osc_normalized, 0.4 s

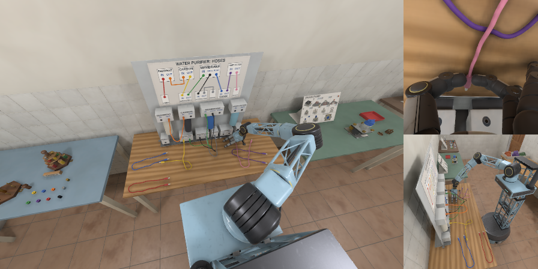R 705 -360 805, 24 8 -97, -1 100 8, 7, tips 0 -19 156, 30 116 165, 0 11 158, -30 106 171. Base. Head -16 50. Camera 13 182 1888, 62 -18 -77, -28 -96 0

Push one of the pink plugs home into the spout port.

[-0.056, -0.065, 0.203, 0.049, 0.019, 0.019, 1.00, 0.000, 0.000, 0.000, 0.000, -0.021, 0.010, 0.000, -0.001, 0.008, 0.000, -0.037, 0.020, 0.000, 0.000, 0.000, 0.000, 0.000]
